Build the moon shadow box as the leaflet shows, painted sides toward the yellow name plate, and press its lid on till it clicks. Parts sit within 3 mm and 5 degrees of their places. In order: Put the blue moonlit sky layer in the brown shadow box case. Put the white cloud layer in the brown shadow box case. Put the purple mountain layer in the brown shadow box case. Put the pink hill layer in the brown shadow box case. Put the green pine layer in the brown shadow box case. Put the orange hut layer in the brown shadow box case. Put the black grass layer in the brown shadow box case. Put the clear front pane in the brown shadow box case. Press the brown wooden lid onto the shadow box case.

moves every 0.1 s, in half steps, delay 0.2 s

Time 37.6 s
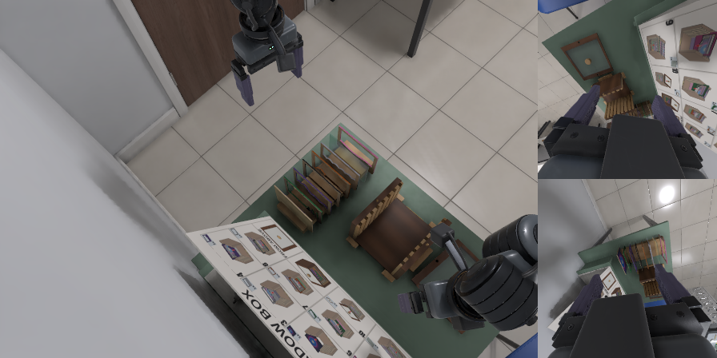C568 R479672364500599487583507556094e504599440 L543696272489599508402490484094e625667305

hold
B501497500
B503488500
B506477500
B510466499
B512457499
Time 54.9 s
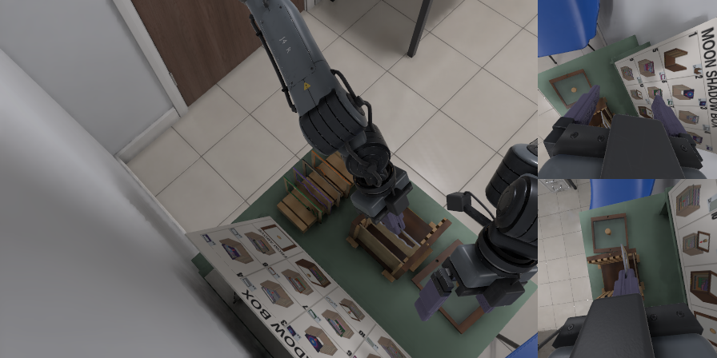C568 R534709306533587464427500432002e476638395 L544675266476589461406469488094e608677339

R500524500
R501534501
R500540500
R500560500
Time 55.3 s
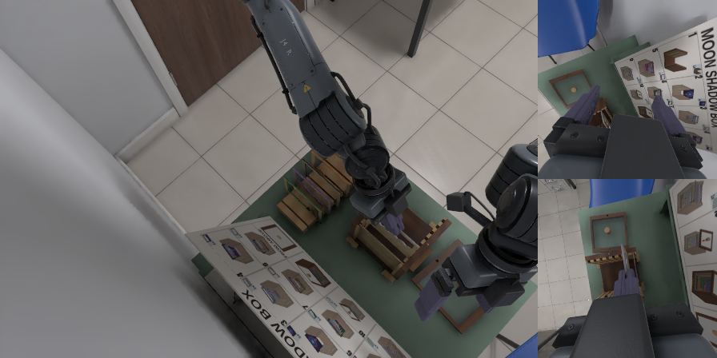C568 R534712306533587464426500432002e477639395 L544675266476589461406469488094e608677339

R500576500
R501576501
R500566500
R499548501
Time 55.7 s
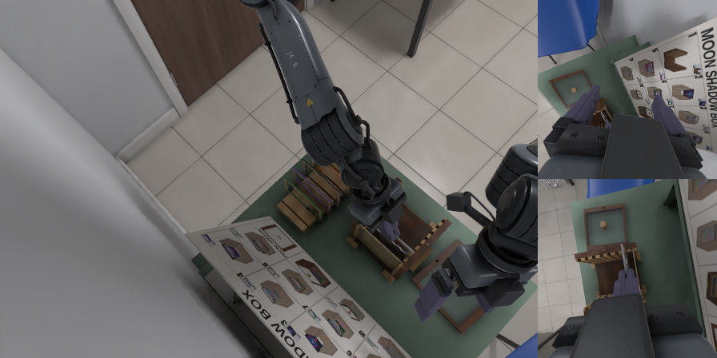C568 R534725306533587465427500432002e481643396 L544675266476589461406469488094e608677339

R500528500
R500514500
hold
hold
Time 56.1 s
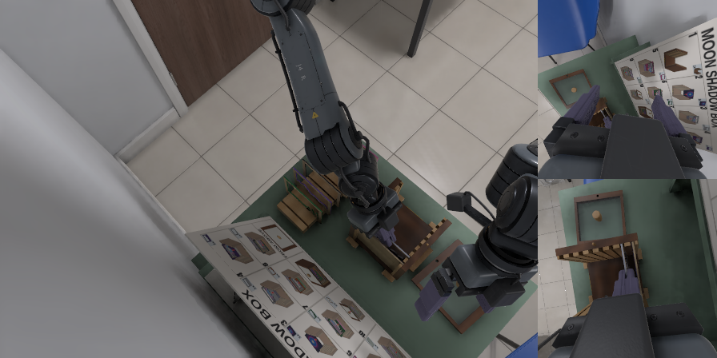C568 R534736306533587464426500432002e486647396 L544675266476589461406469488094e608677339

R499500501500500500514
R500500500500500500507
hold
hold
hold
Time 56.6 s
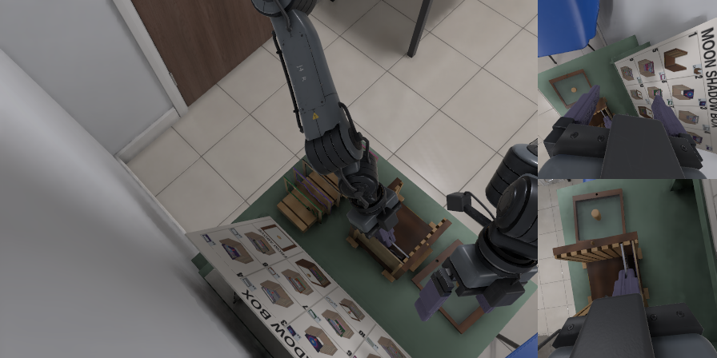C568 R534736306533587464426500432004e487647396 L544675266476589461406469488094e608677339

hold
R500496500
R500484500
R496468501
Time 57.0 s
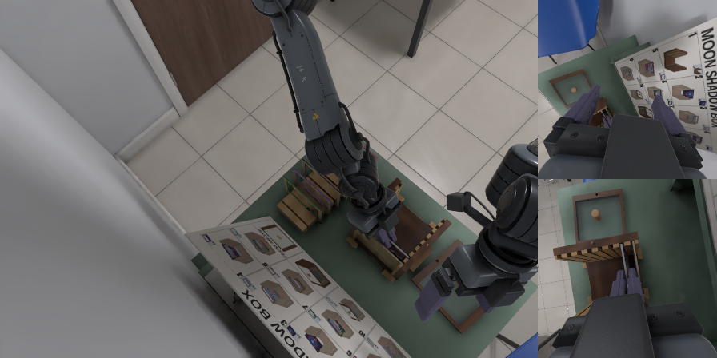C568 R534736306533587464426500432008e487647396 L544675266476589461406469488094e608677339

R481458515e459484515
R463458530500500500505
R444474548
R432490559500500497504
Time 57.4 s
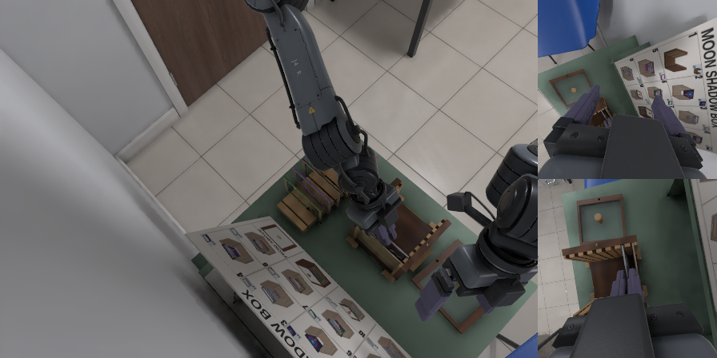C568 R532730307533587464426500432008e482645397 L544675266476589461406469488094e608677339

R427500565
R425502564499500499506
R427500562
R425502564499500499504e452486568
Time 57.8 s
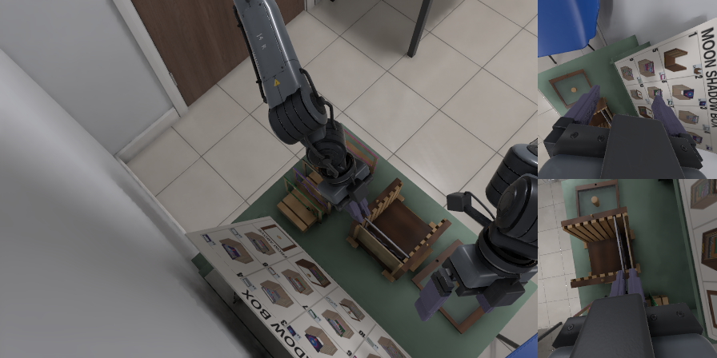C568 R518726319533587464426500432013e468645410 L544675266476589462406469488094e608677339

R429508559
R437518555
R461532535
R486542514
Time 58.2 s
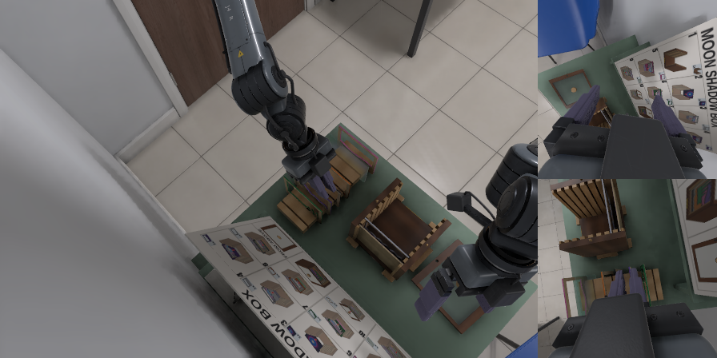C568 R501727333534587463426500433016e457642426 L544675266476589461406469488094e608677340

R499540501
R499530499
R499516501
hold
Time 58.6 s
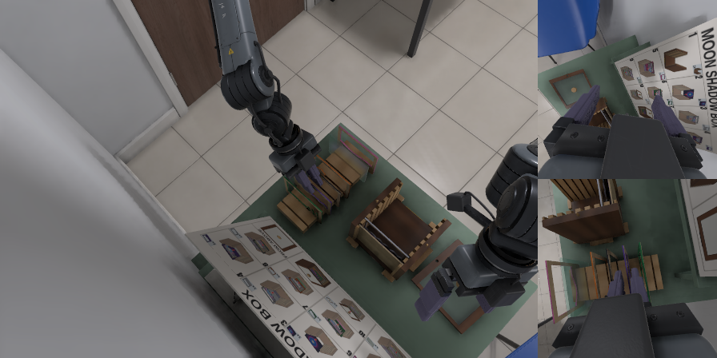C568 R496735337534586463426500432016e457645430 L544675266476589461406469488094e608677340

hold
R500500500
R500500500500500500484
hold
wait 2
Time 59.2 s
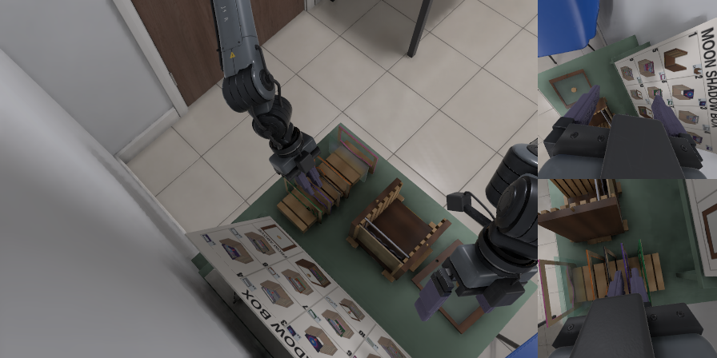C568 R496737338534586463426500432016e458645430 L544675266476589461406469488094e608677339

hold
hold
R500498500
R500482500
R499460499
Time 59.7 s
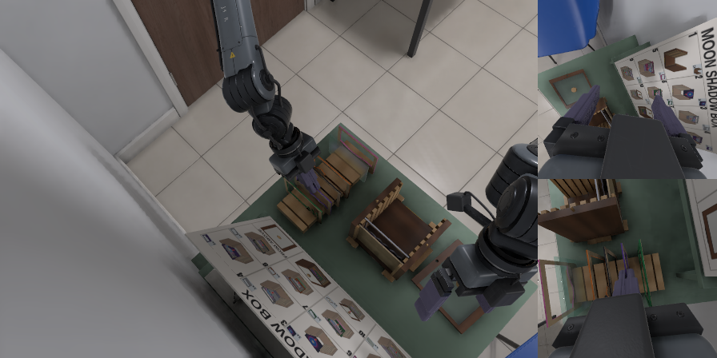C568 R496737338534586463426500432002e458645430 L544675266476589461406469488094e608677340

R499434499
R500414500e472464508
R507402496e472458502
R516404488e480462491
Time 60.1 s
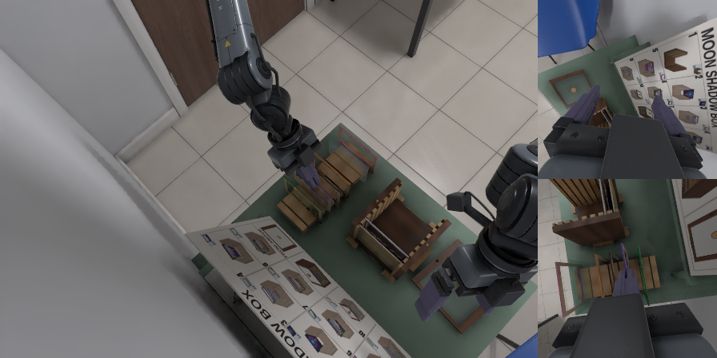C568 R496726337534586463426500433002e455642431 L544675266476589461406469488094e608677340

R542428468
R569456450
R586480440
R588494438
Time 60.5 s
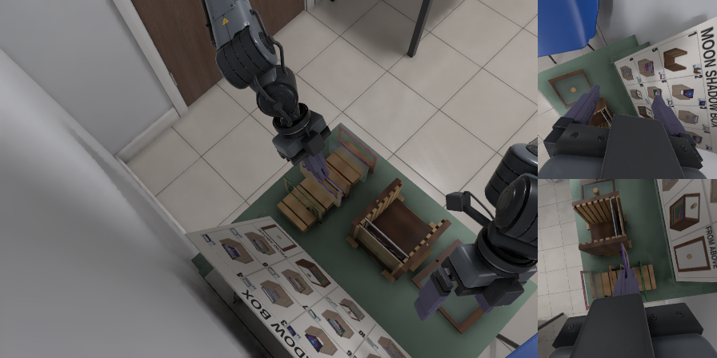C568 R502708333534586463426500432002e451635428 L544675266476589461406469488094e608677339

R589500440
R586500440e552504425
R582500441e554498429
R573500446
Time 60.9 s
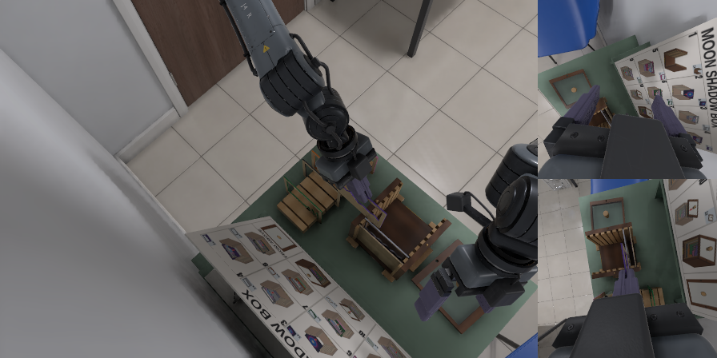C568 R522706319534587463426500432002e461637411 L544675266476589461406469488094e608677339

R552510464
R529516481
R510512493
hold
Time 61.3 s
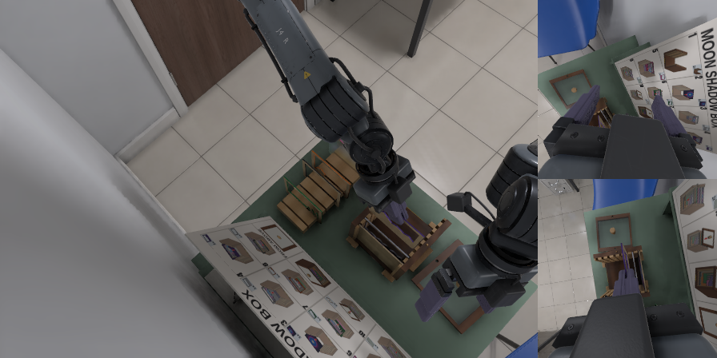C568 R536708309534587463426500432002e473637398 L544675266476589461406469488094e608677339

R500500500
hold
R500502500
R500512500
R499522499
R500532500
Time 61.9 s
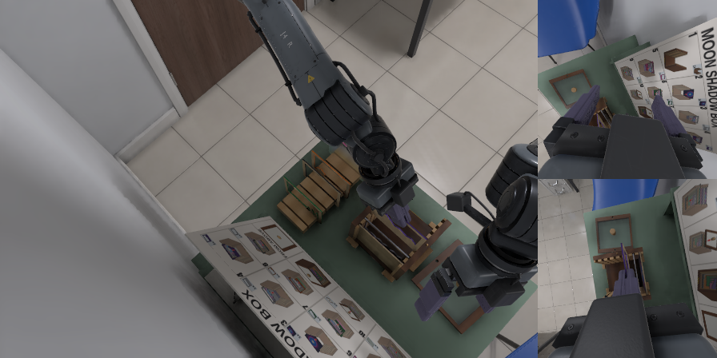C568 R537709309534586463426500432002e474638397 L544675266476589461406469488094e608677339

R500542500
R500560500
R500574500
R500576500
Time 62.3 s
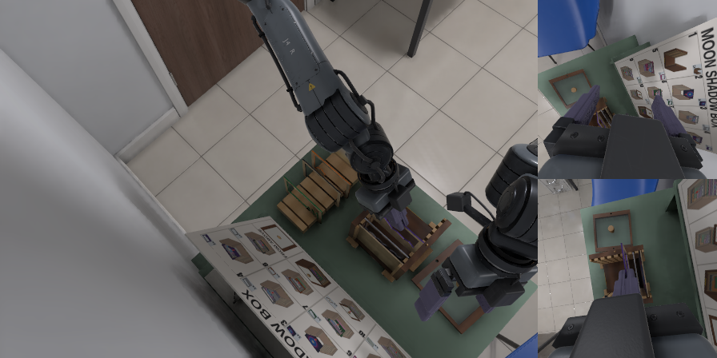C568 R537716309534586463426500432002e476641398 L544675266476589461406469488094e608677339

R500566500
R499548501
R499530501
R499514501
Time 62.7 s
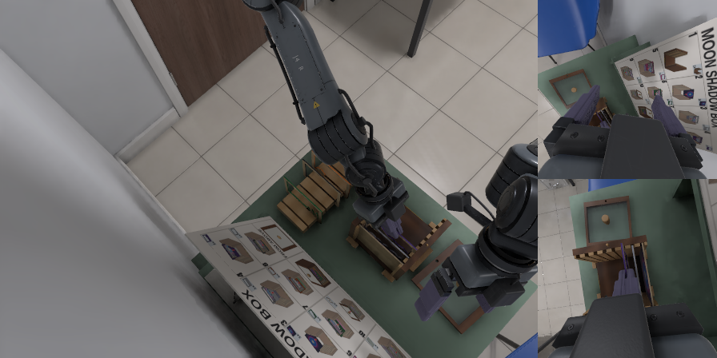C568 R537732309534586463426500432002e482647398 L544675266476589461406469488094e608677339

hold
R499500499
hold
R500500500500500500514
R500500500500500500507
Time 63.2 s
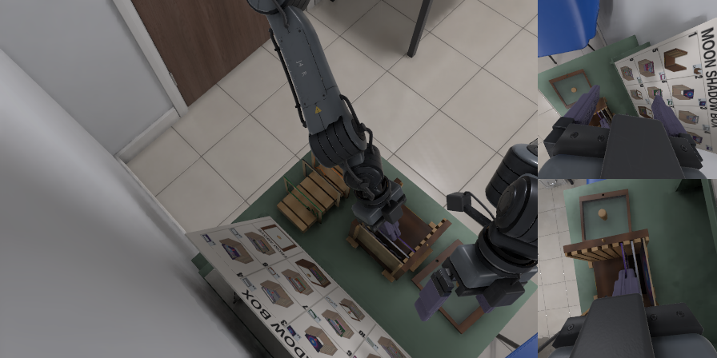C568 R537736309534586463426500432002e484648398 L544675266476589461406469488094e608677339

hold
hold
hold
hold
R499496499
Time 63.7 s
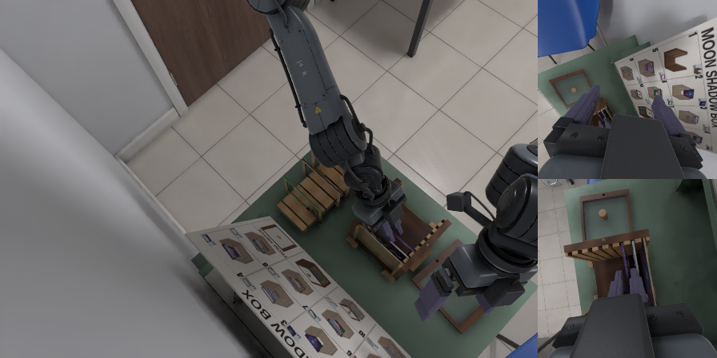C568 R537736309534586463426500432008e484648398 L544675266476589461406469488094e608677339

R500482500
R499466504e479484501
R494458528501500501500
R488460556501500501505
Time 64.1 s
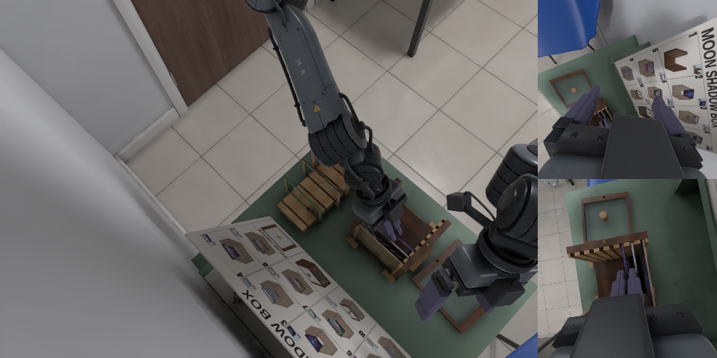C568 R537733309534586463426500432008e483648398 L544675266476589461406469488094e608677339

R480478583
R477494597501500501504
R477500603
R477502603503500500500e447500581
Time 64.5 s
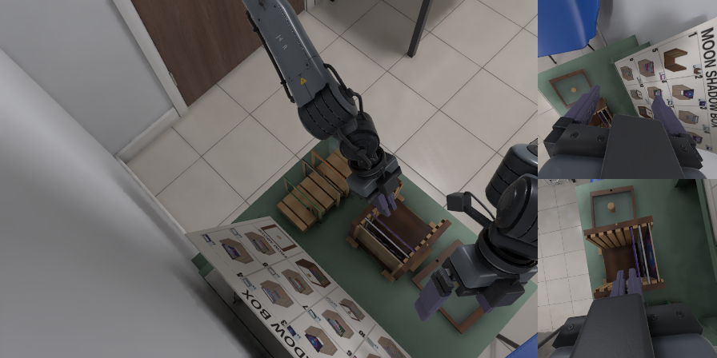C568 R533727323533587463426499433009e472646407 L544675266476589462406469488094e608677340

R477502603e453496581
R477502603503500500504e460494585
R478506601e466492586
R480512592
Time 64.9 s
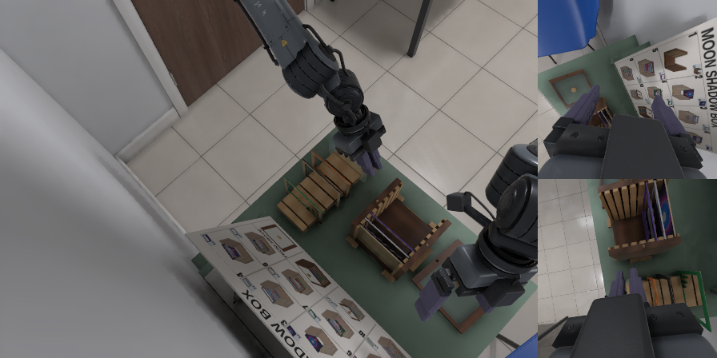C568 R527726346532588464426500433012e460647425 L544675266476589461406469488094e608677339

R486528561
R494544528
R498544507
R499534501
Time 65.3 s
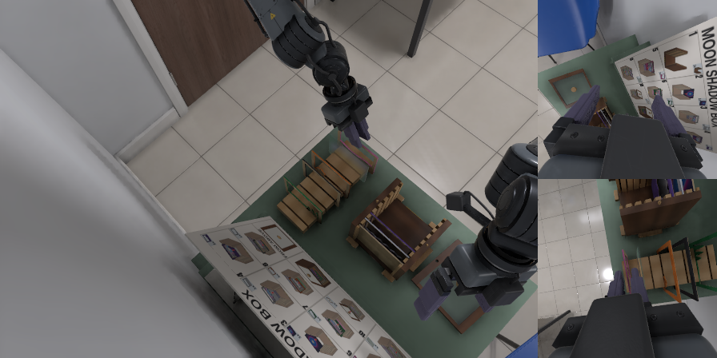C568 R524731362532588465426500433016e455646442 L544675266476589462406469488094e608677340

R500520500
hold
R500500500
hold
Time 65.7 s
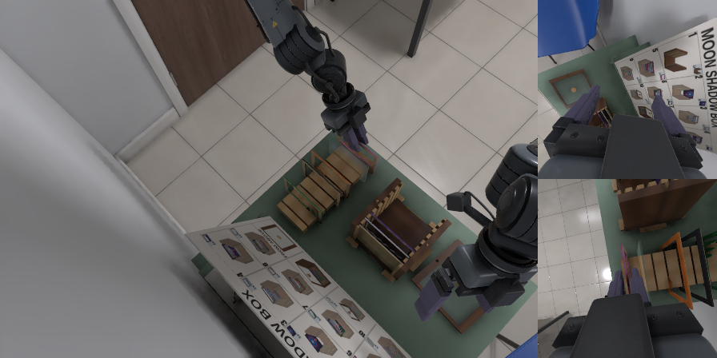C568 R524737363532588465426500433016e457649443 L544675266476589461406469488094e608677339

hold
hold
R500500500501500501484
hold
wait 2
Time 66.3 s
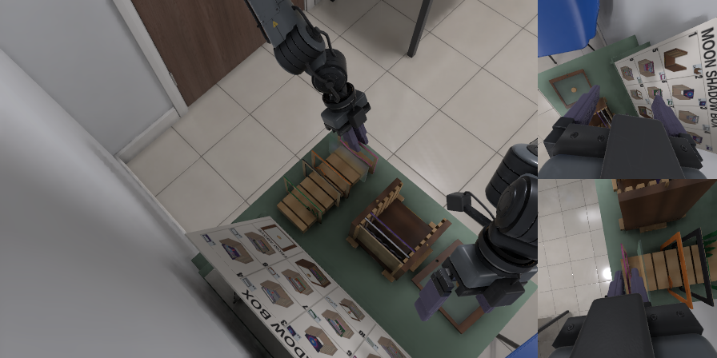C568 R523737363532588466426500433016e457649443 L544675266476589461406469488094e608677339

hold
hold
R500492500
R500476500
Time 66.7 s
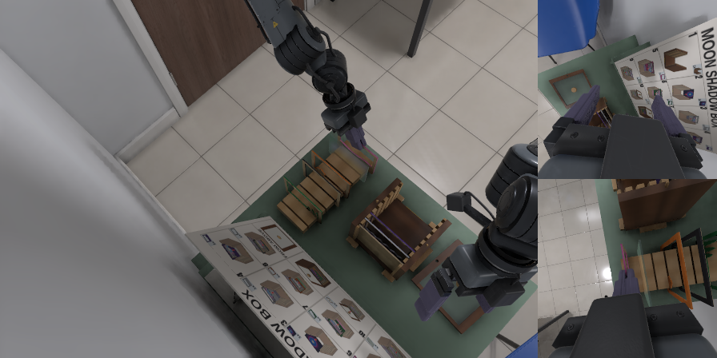C568 R523737363532588466426500433002e457649443 L544675266476589461406469488094e608677339

R500454500
R500430500e479472498
R500414497e475464491
R501408496500500500500e476462484
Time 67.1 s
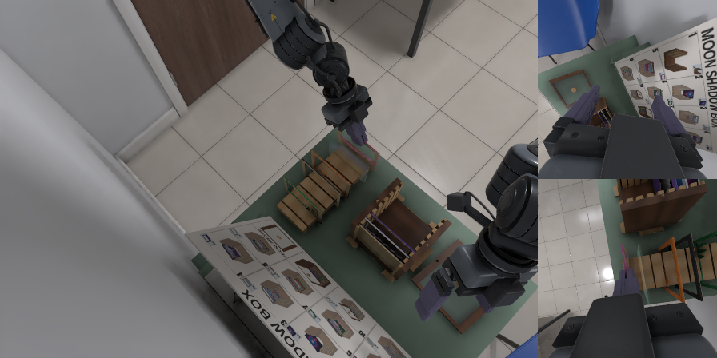C568 R524730363532588466426500433002e456647443 L544675266476589461406469488094e608677339

R509416478e485468464
R517432448e498478435
R526456423e514488414
R529482411e527496410
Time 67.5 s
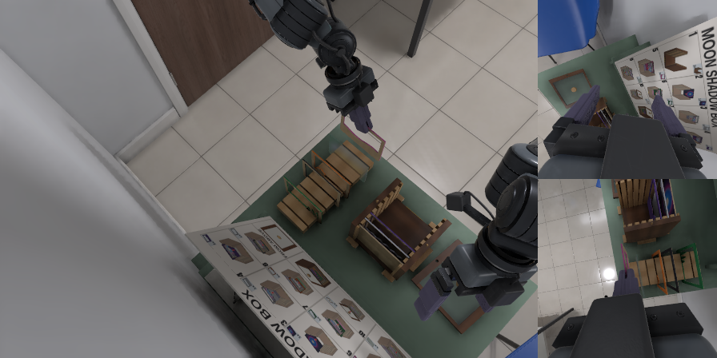C568 R525711359532588465426500433002e451639439 L544675266476589462406469488094e608677339

R530496407
R532500406
R530498404
R529498406
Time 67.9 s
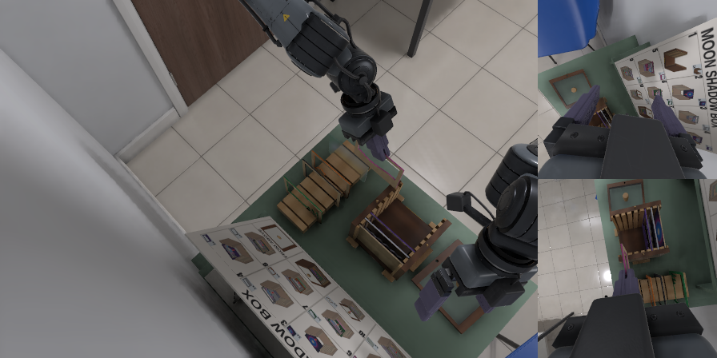C568 R531707340532588466426501433002e457638420 L544675266476589461406469488094e608677339

R527500410
R527500416
R523504434
R512514461
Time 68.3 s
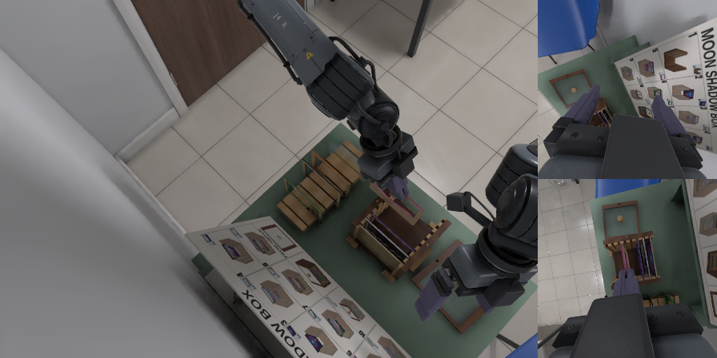C568 R538707319532588466426501433002e468637403 L544675266476589461406469488094e608677339

R503516483
hold
hold
hold
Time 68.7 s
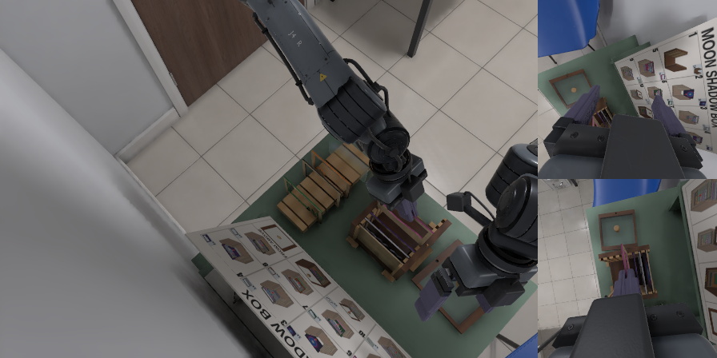C568 R540709311532588465426500433002e476637395 L544675266476589461406469488094e608677339

hold
R500512500e499498501
R500524500497498500500
R500532500
R499542501500500500500
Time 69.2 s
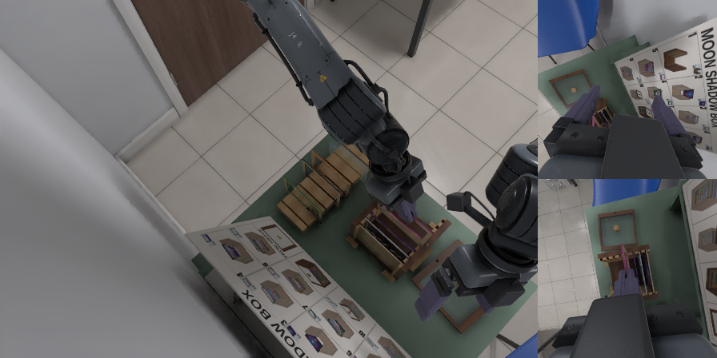C568 R540711311532588465426500433002e476637395 L544675266476589461406469488094e608677339

R501562499
R500574500
R499576501
R500566500
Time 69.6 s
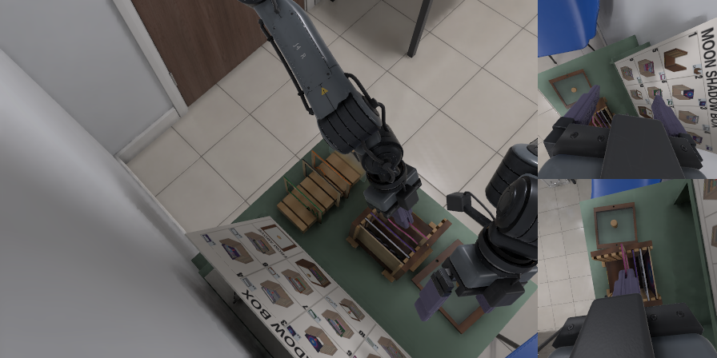C568 R540723311532588465427500432002e478641396 L544675266476589461406469488094e608677339

R500548500
R500530500
R499514501
hold
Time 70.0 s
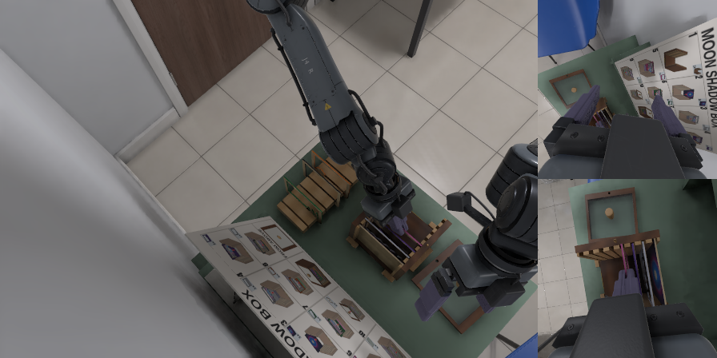C568 R540735311532588465426500432002e484646397 L544675266476589461406469488094e608677339

hold
R500502500500500500514
R500502500500500500507
hold
hold
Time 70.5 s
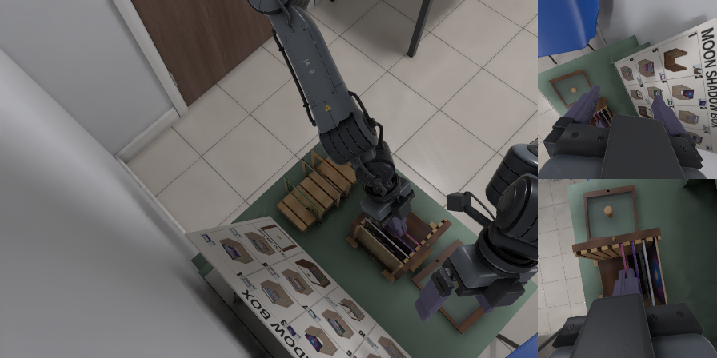C568 R540736311532588465426500432002e484647397 L544675266476589461406469488094e608677339

hold
hold
R500496500
R500482500
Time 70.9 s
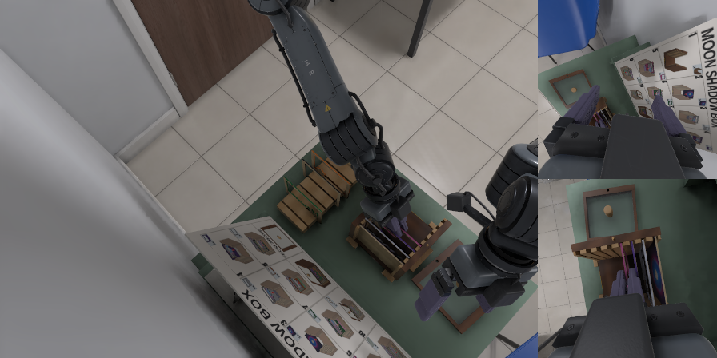C568 R540737311532588465426500432008e484647397 L544675266476589461406469488094e608677340

R496466501e479482498
R474456511
R449458522499500499505
R424474531
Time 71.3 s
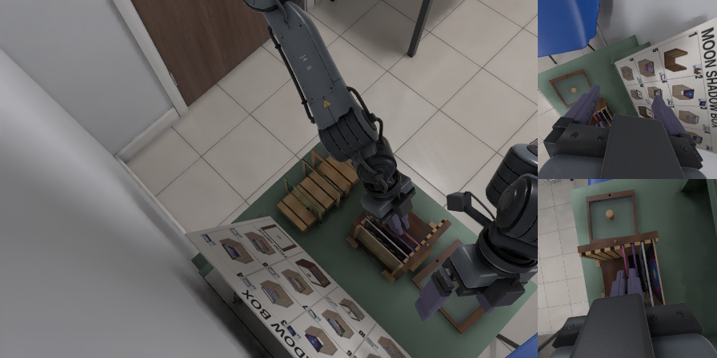C568 R540731312532588465427499432008e482645397 L544675266476589461406469488094e608677339

R412492538499500499504
R406498541499500499500
R406500541499500496506
R404500539e449480554
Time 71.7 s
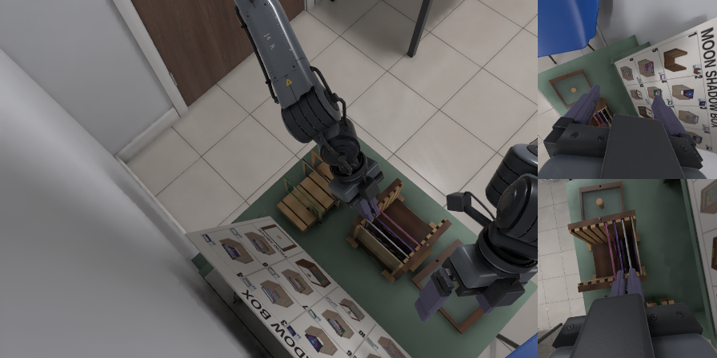C568 R522727319533587463426499433008e469642406 L544675266476589461406469488094e608677339

R404502539499500499504
R407504539
R414510538499500499500
R443528524
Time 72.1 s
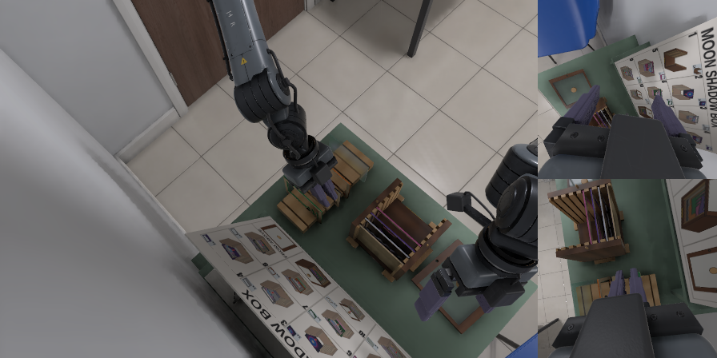C568 R501727328534586462426500433016e458639418 L544675266476589461406469488094e608677339

R474544511
R496544501
R499534501
R499518501
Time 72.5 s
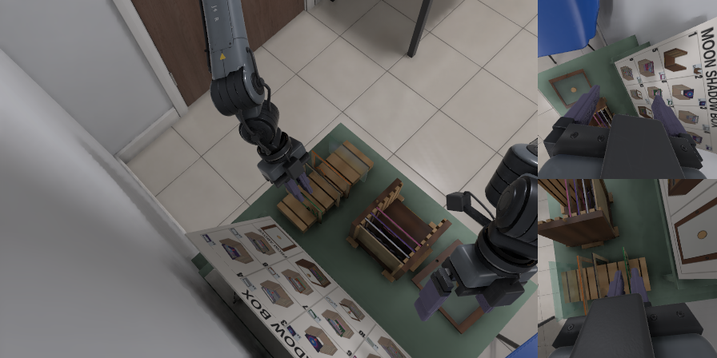C568 R490733332535586462426500432016e455639425 L544675266476589461406469488094e608677339

hold
hold
R500500500500500500484
hold
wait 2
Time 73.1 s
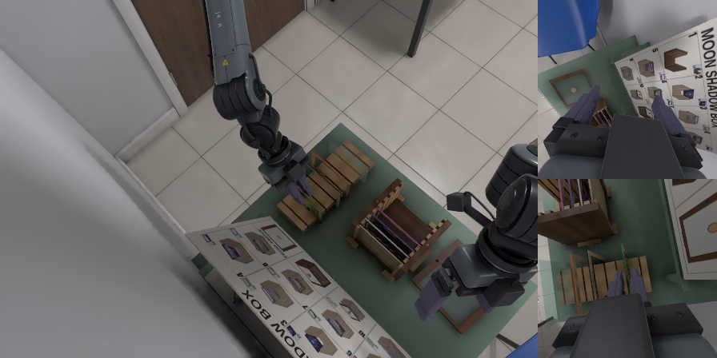C568 R490737332535586462426500433016e457641424 L544675266476589461406469488094e608677339

hold
hold
R500498500
R500484500
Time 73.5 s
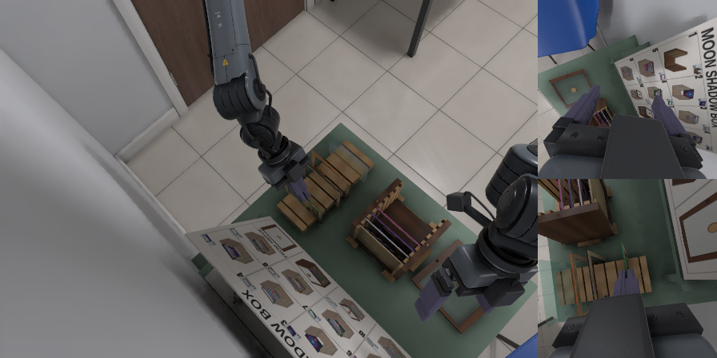C568 R490737332535586462426500433002e457641424 L544675266476589461406469488094e608677339

R500464500
R499438499e477468508
R501420499e471458511
R504408499
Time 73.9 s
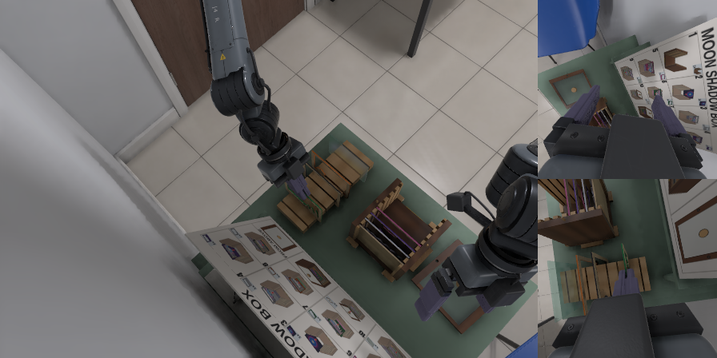C568 R490731332534586462426500433002e455639425 L544675266476589461406469488094e608677339

R513406496
R540424487
R567448477
R588472471
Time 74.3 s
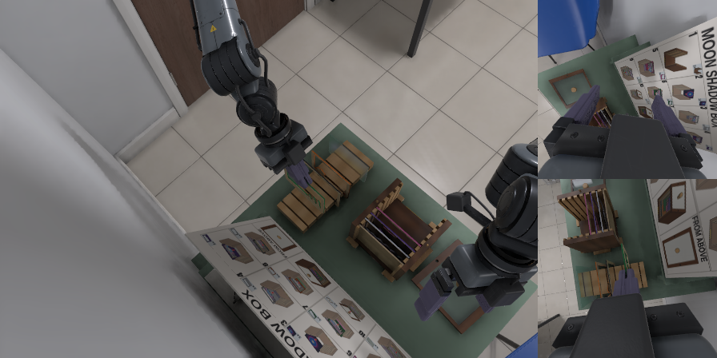C568 R492711332534586462426499433002e450631427 L544675266476589462406469488094e608677340

R594490468
R597500468e537512440
R595502467
R595500467
